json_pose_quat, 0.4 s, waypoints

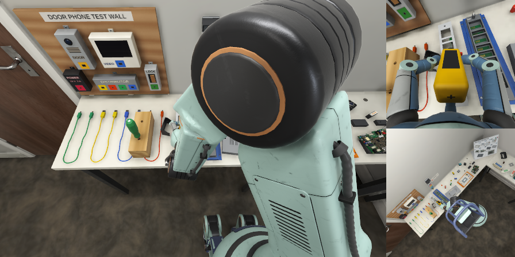R 396 240 100, 80 3 -59, -40 -71 -58, 40, tips 0 -29 145, 26 15 145, -22 13 146. Base. Camera 42 209 682, 52 -1 -85, -1 -100 0
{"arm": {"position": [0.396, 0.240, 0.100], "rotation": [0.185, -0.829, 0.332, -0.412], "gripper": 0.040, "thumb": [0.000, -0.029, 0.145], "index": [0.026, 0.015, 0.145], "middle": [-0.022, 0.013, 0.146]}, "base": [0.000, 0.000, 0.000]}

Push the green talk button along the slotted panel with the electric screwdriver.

{"arm": {"position": [0.393, 0.245, 0.082], "rotation": [0.205, -0.800, 0.321, -0.464], "gripper": 0.025, "thumb": [0.001, 0.001, 0.130], "index": [-0.008, -0.013, 0.118], "middle": [0.001, 0.000, 0.134]}}
